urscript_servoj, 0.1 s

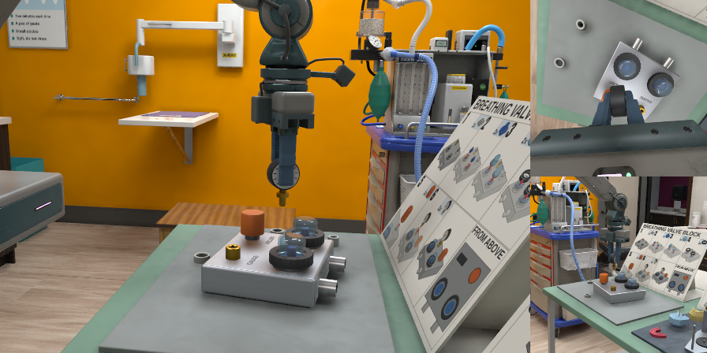R joints -2 34 -3 93 2 53 -24, 608 3 149, 1 0 -100, 38 -92 0, 19. Torso joints 564. Base. Camera 642 -716 290, -8 98 -20, 100 9 3
servoj([-0.0386, 0.5892, -0.0480, 1.6172, 0.0349, 0.9299, -0.4155])
rq_move(210)
set_torso([0.564])
set_base([0.000, 0.000, 0.0000])

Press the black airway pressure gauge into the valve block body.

servoj([0.1164, 0.5272, 0.0595, 1.7270, -0.0430, 0.8872, -0.9025])
rq_move(255)
set_base([0.000, 0.000, 0.0001])
